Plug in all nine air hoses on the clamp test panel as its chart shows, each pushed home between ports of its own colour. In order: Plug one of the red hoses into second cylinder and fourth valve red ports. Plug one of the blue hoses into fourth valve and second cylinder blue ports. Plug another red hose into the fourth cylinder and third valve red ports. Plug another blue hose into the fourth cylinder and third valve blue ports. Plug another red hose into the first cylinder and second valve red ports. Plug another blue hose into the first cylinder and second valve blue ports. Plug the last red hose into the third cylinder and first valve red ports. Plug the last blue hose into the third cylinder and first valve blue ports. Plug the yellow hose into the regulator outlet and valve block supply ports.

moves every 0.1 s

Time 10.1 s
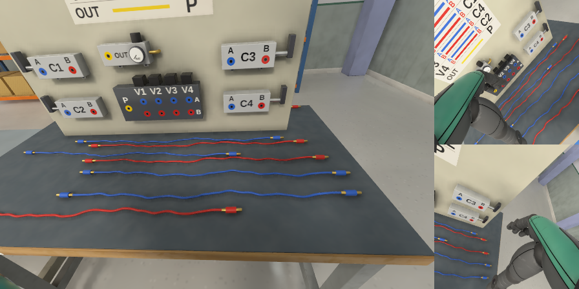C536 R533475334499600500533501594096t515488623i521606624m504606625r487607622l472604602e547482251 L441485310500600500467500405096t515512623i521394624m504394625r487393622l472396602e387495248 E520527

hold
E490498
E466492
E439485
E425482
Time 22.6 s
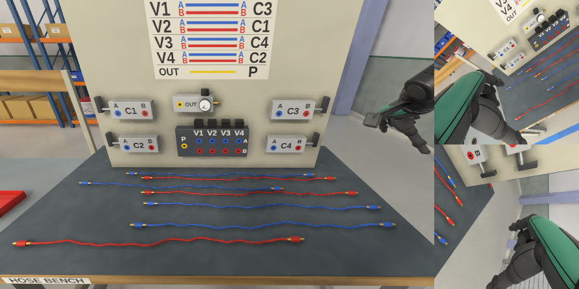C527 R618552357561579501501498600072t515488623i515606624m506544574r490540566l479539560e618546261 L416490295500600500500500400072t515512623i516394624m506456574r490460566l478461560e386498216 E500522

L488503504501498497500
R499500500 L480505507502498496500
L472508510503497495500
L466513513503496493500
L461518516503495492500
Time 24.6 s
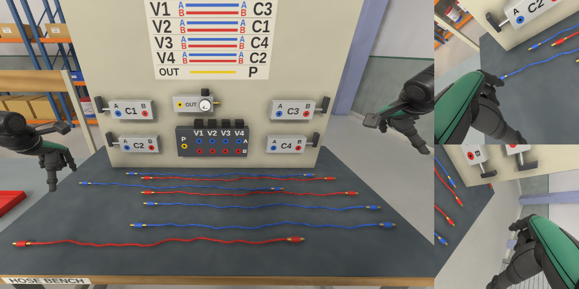C527 R618552357561579501501498600072t515488623i515606624m506544574r490540566l479539560e618546261 L386589362499599487521488403072t515512623i515394624m506456574r490460566l478461560e389566266 E500522

L551523538499508524500e537510535
L551513534501509524500e537506531
L550504530502510523500e535503527
L547496526503509521500e533500523
L542492521504508518500e529499518
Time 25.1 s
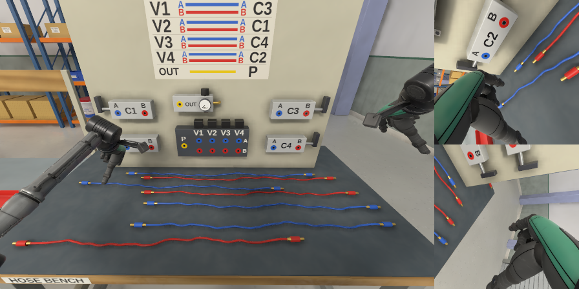C527 R618552357561579501501498600072t515488623i515606624m506544574r490540566l479539560e618546261 L409595379461591490510494401072t515512623i515394624m506456574r490460566l478461560e408569282 E500522

L536490517505507516500
L529490513504506513500
L521492509503504509500
L512494505502502505500
L505498502501501502500
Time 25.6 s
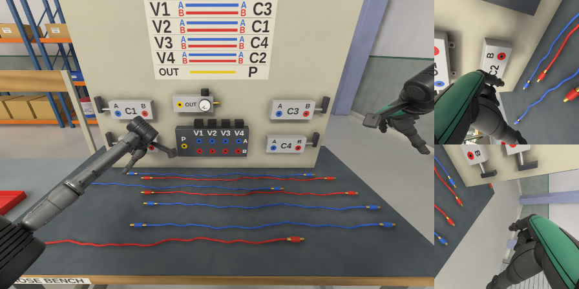C527 R618552357561579501501498600072t515488623i515606624m506544574r490540566l479539560e618546261 L424590387439580501500501400072t515512623i515394624m506456574r490460566l478461560e417568288 E500522

L501499500
hold
hold
hold
hold
B502501500
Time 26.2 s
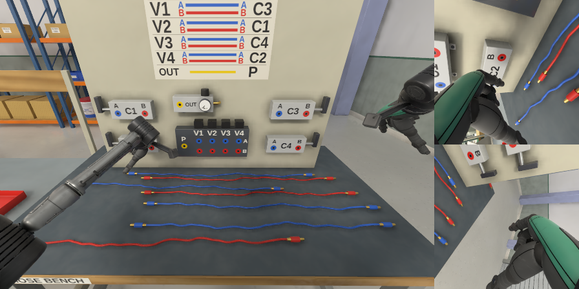C527 R618552357561579501501498600072t515488623i515606624m506544574r490540566l479539560e618546261 L425590387439579502500502400072t515512623i515394624m506456574r490460566l478461560e418568288 E500522

B504502500
B505502500
B506502500
B508503500
B509504500
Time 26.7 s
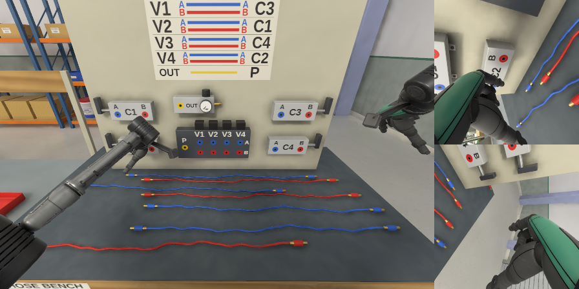C527 R618552357561579501501498600072t515488623i515606624m506544574r490540566l479539560e618546260 L424590387439579502500502400072t515512623i515394624m506456574r490460566l478461560e418568287 E500522

B509504500
B510504500
B510503500
B509503499
B508503499
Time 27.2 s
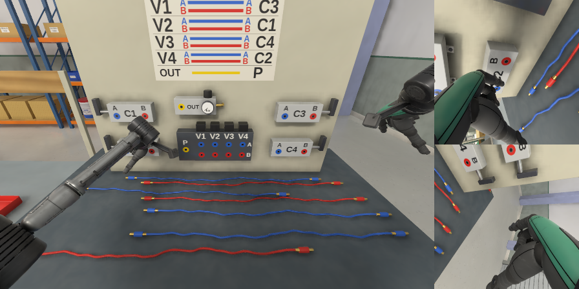C527 R618553357561579501501498600072t515488623i515606624m506544574r490540566l479539560e618546260 L425590387439579501500502400072t515512623i515394624m506456574r490460566l478461560e418568287 E500522

B508503500
B507503500
B505503500
B503502500
hold
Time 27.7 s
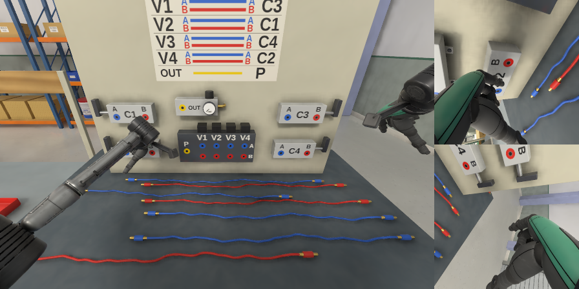C527 R618552357561579501501498600072t515488623i515606624m506544574r490540566l479539560e619546260 L425590387439579501500502400072t515512623i515394624m506456574r490460566l478461560e418568287 E500522

B501500500
hold
B502500500
B503501500
B504502500
